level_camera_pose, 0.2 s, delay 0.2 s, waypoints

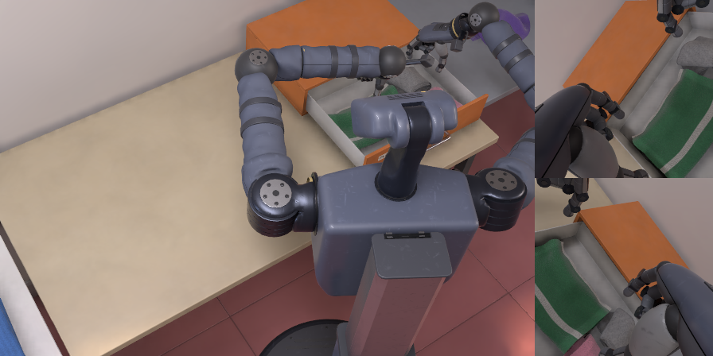R 478 1371 1408, 0 100 0, -84 0 54, 46, tips 15 5 124, 15 89 125, 6 43 74, -10 40 66, -22 39 59. L 328 1372 1309, 0 100 0, 16 0 -99, 46, tips 15 -5 124, 15 -88 125, 6 -44 74, -10 -40 66, -21 -39 60. Base. Camera 1615, 4 80 59, 100 -4 0
R619843602500600500416500554046t500500500i500500500m500500500r500500500l500500500 L582843577500600500516500401046t500500500i500500500m500500500r500500500l500500500 B500500500

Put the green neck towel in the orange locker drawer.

done
